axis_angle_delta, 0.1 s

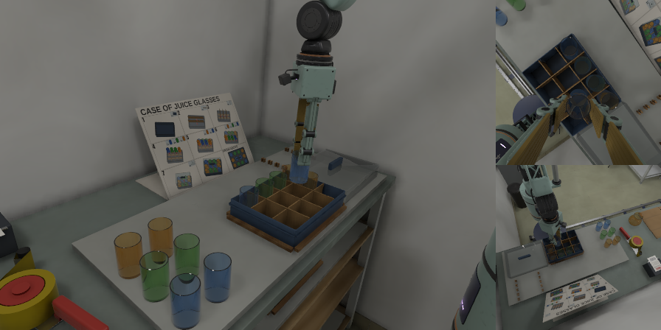R 606 25 1037, 0 0 -100, 71 -71 0, 52. Camera 202 780 1363, 57 -72 -40, -77 -64 5

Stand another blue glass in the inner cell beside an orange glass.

position: 0.0 0.0 0.0; rotation: -0.89 -0.38 0.24 0.2; gripper: 4.2
